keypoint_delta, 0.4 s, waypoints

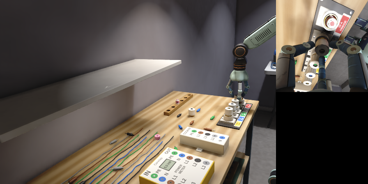R 529 426 1124, 0 100 0, 69 0 -73, 43, tips 0 -29 146, 25 15 146, -25 15 146. Base. Camera 514, -3 30 95, 100 9 0

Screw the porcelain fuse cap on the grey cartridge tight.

R500500500510500495490500505t500506500i495497500m505497500 B500500500
